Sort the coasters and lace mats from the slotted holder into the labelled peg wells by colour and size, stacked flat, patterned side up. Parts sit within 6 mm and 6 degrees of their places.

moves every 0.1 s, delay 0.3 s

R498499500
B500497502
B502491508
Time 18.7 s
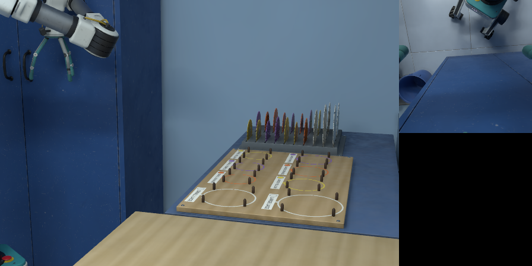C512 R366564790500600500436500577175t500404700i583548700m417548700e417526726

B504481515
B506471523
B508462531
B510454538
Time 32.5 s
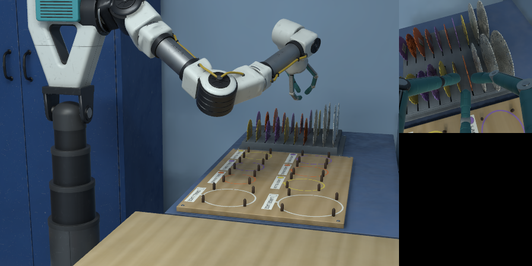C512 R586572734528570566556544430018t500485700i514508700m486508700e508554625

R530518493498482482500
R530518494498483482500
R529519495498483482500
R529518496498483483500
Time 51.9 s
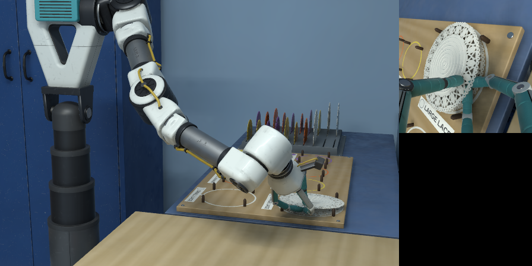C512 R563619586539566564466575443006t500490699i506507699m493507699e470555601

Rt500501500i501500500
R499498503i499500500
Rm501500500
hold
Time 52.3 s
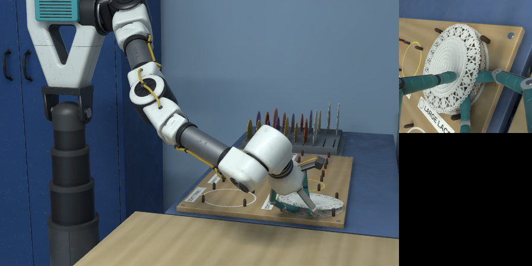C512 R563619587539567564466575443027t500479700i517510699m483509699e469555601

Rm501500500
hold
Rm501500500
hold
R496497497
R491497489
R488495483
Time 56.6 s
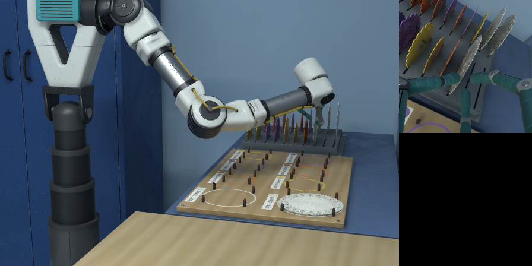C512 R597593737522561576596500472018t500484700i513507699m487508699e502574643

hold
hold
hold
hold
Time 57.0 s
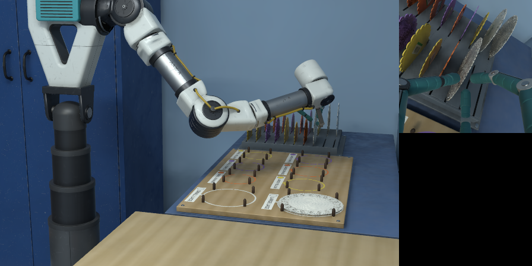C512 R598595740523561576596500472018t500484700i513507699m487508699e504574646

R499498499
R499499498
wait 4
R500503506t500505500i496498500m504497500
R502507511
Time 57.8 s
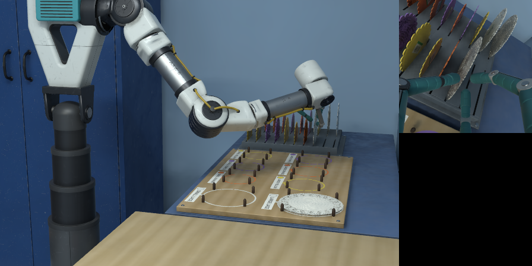C512 R598595739523561576596500472018t500484700i513507699m487508699e503574646

R502509513t500506500i496498500m504497500
R502507510t500506500i496497500m504498500
Rt500505500i496497500m504498500
R499500502t500501500i495497500m501500500
Ri495497500m499500500
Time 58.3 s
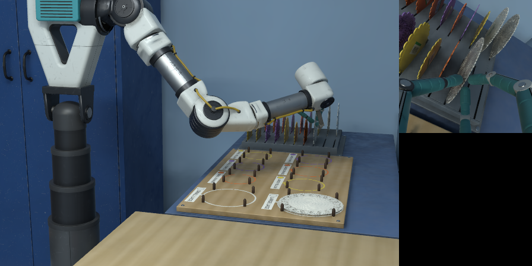C512 R599597742522561576596500472008t500490700i509505700m491505699e504574647

Rt500506498i496496498m505496498
R498499500t500511496i491494495m511493496
Rt500513495i488492493m514492494
hold
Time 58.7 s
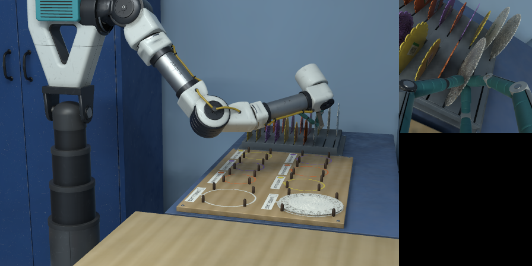C512 R599598743523561576596500472003t500491700i505504700m493505700e505574648

Rm511492495
R498493497i489492494m512492494
R497487494
R496472487e504494494
R494462483
R495467485
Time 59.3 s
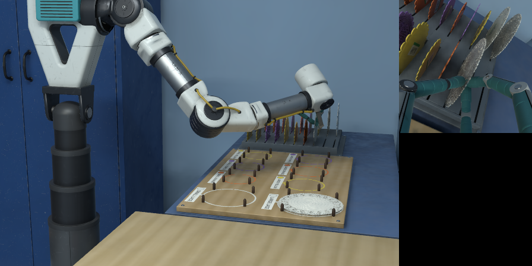C512 R599598743523561576596500472000t500493699i504504699m495504699e504574648

R496481492
Rm511492495
R499497500
hold
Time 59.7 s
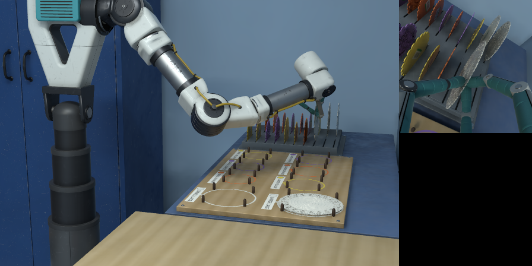C512 R598588738523561576596500472000t500493699i504504699m496504699e505572645

hold
R495494489t500515494i484489492m516489492
R490490477501501501500t500516494i483488492m517489492
R482486460501503505500
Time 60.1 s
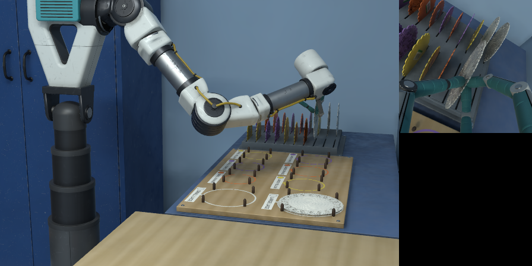C512 R598587738523561576596500472000t500493699i504504699m496504699e505572644

R475485449502506508500i483488491e476503475
R470487443503509512500e470505473
R467489441504512514500e466506473
R465491441504513515500e465504472
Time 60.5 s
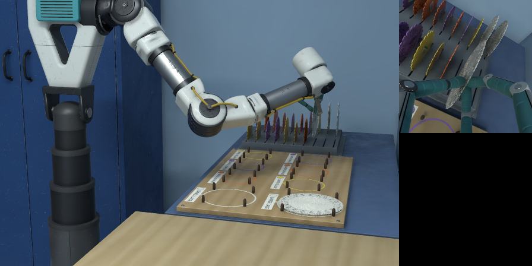C512 R594584729522561576595503470000t500494699i504504699m496504699e502572640

R465492441504513516500e464502473
R464494441503512516500e464501475
R464495441503512516500e464499477
R464496442503512516500e463499478
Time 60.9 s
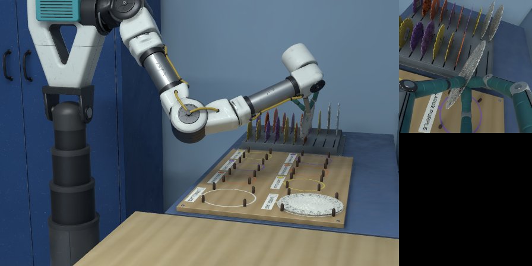C512 R584581709524561575588519457000t500494699i504504699m496504699e491574630

R464497442504513516500
R463498442504513516500
R463499442504513516500
R463500443504513516500e463493482
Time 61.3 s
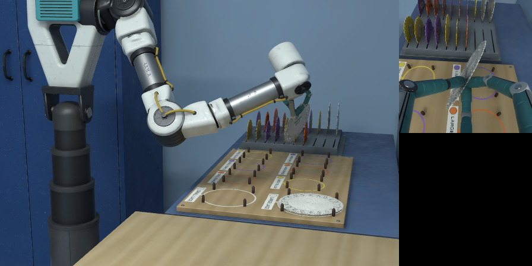C512 R572580689523562575576536446000t500494699i504504699m496504699e477574622

R463500443503513516500t500515494e465493484
R462502444503512516500
R462502444503512515500
R462503444504513515500
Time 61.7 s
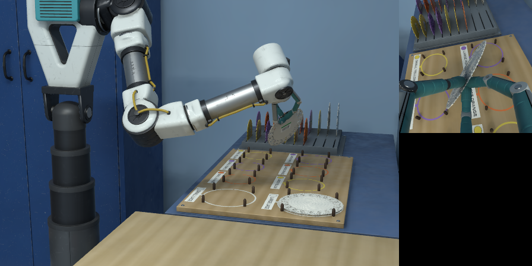C512 R560580669523563574558552437000t500494699i504504699m496504699e463572614

R463504444504513516500e468487488
R463505444504513516500e471486489
R463507444503513516500e473485490
R462508445503513516500e474484489
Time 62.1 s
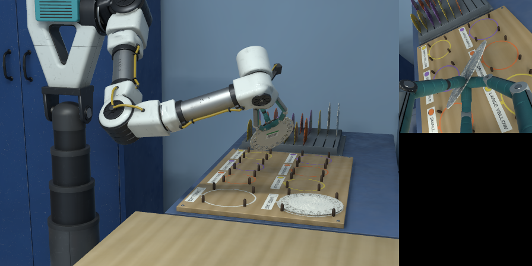C512 R547581649523564573538563432000t500494699i504504699m496504699e449569609

R462509445503513516500e476483489
R462511446504513516500e479483490
R463514446503513515500e481483491
R463518447503512515500e484484492
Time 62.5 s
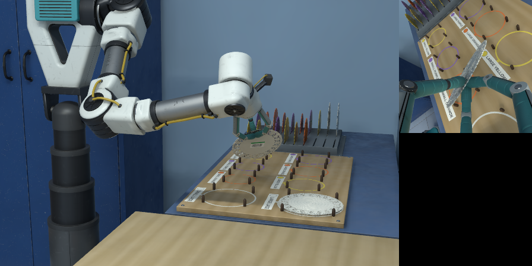C512 R534584630522565572515571431000t500494699i504504699m496504699e438564606

R465524450503511513500e488487493
R470532460502508510500e493493496
R478539472501505506500t500516494e498500500
R488547486e503507504
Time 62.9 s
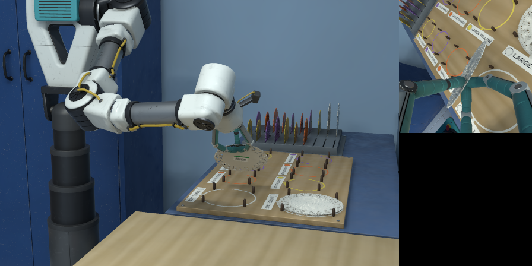C512 R522589611522566572491575434000t500494699i504504699m496504699e430559603

R495551497499501502500e507512507
R499549503e509514509
R500542505t500512496i487491494m513491494
R501531505t500504499i496496498m504496498
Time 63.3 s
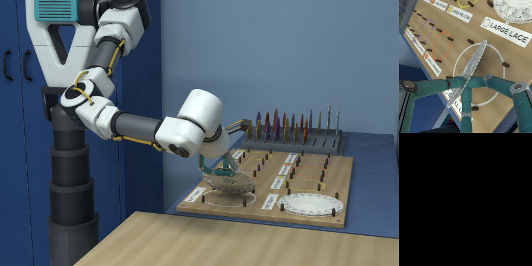C512 R515603601521566572482575437000t500494699i504504699m496504699e428558603

R501521505t500499501i500499500m500499500
R501511504t500498500i501499499m499499499
Rt500498500i501499499m499499499
Rt500499499i502499499m498499499
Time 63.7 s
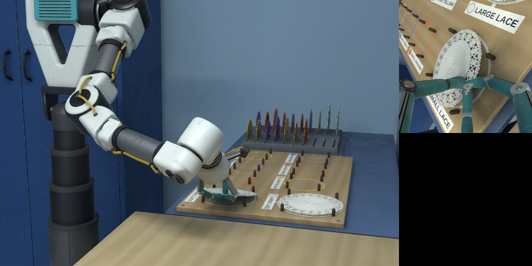C512 R515617602521566572482575437002t500494699i504506700m495506700e430563606

Rt500495500i506501500m495500500
Rt500490500i511503500m489502500
Rt500490500i511503500m488502500
Rt500496500i505501500m494502500
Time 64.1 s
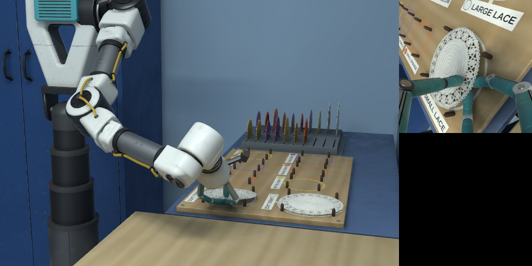C512 R515619603521566572481575436007t500490699i506507699m493508699e430563607

Rm500501500
R499499502t500502500m502500500
hold
hold
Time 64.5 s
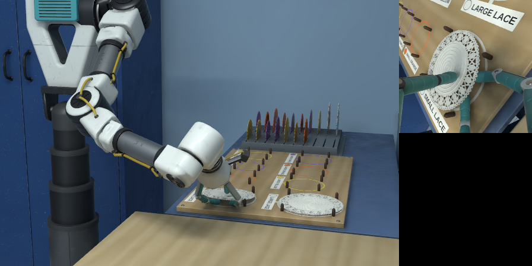C512 R516619603521567572481575436026t500481699i517510699m483510699e430563607

hold
R501498504i499500500
R501497505m500500501
R502498506
R501499505
hold
R500499503
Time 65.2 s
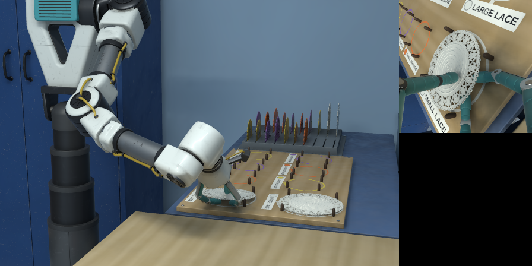C512 R516619604521567572481575436024t500482699i516509699m484510699e430564607

Rm500500499
hold
hold
hold
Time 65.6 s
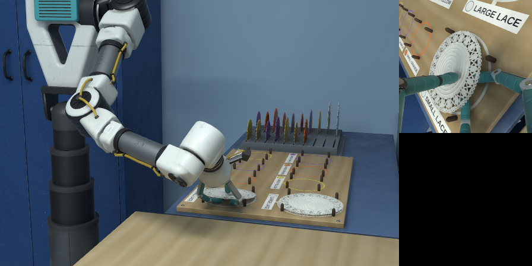C512 R516619605521567572481575436024t500482699i516509699m484509700e429564607

R496498489
R492497478
R491494473
R493491479t500502500i498499500m501499500
R499487498m502499500e503498497
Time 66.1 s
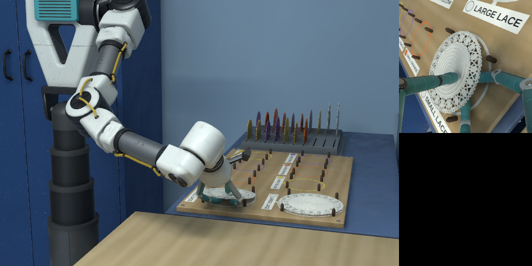C512 R516619604521567572481575436024t500482699i516509699m484509699e430564607

R505485519500501502500t500507498i491495497m509495497e498506504
R512482540501504505500t500501500i499499500m502499500e495512510
R518479553503507508500t500504499i495497499m504498499e495514512
R522478560504510511500t500498501i503502502m497502502e499515513
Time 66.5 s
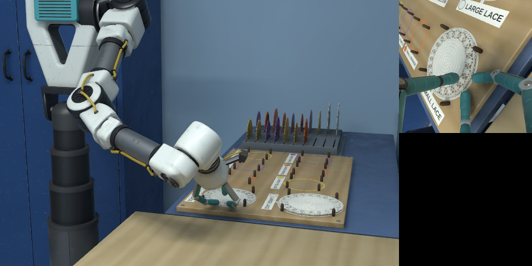C512 R514617597521567572481575436021t500483699i514509699m485509699e431560604

R525480562505512513500e503515513
R526482563506513514500e508516512
R527483563506513515500e512516511
R528485562506513515500i501500500e516516511
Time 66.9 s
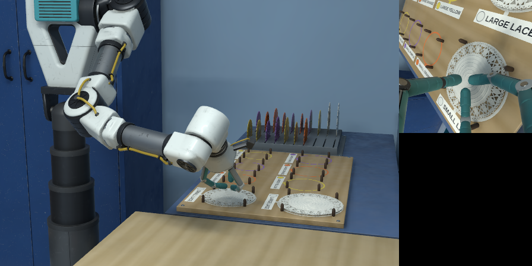C512 R519611612520567572471574439012t500487698i510506698m489506698e428565608

R529486562506514515500e520516511
R530488562506514515500e523516512
R530489562506514515500e526516512
R530489562506513515500e529515512
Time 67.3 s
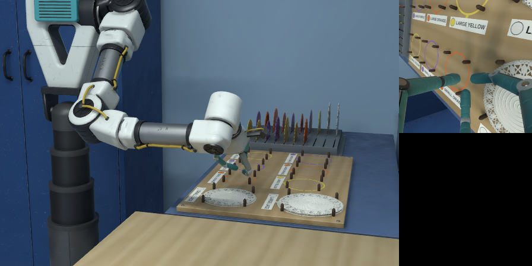C512 R529605633520566573450570449017t500485699i513508700m487508699e431570612

R531490562505513514500e531515513
R531491562505513514500e534514515
R532492562505513514500e536514516
R532493562506514515500e538513518
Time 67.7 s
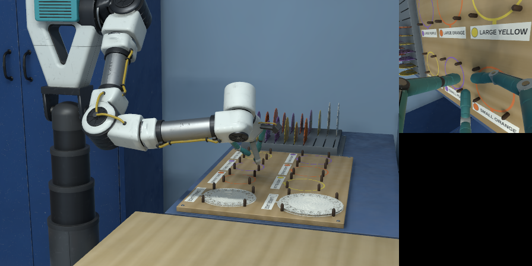C512 R539602654520565574431562463017t500485699i513508700m487508699e438575616

R532494562506514515500e539513519
R532495561505514515500e540512522
R533495561505513515500e542511524
R533495561505513514500e543510527
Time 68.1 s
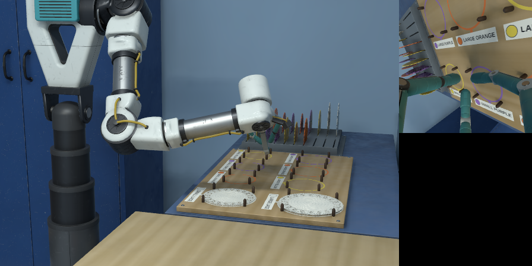C512 R550600674520564575417551478017t500485699i513508700m487508699e450580621

R533496561505513515500e543509529
R533497561505514515500
R533497561505514515500
R534498561505514514500
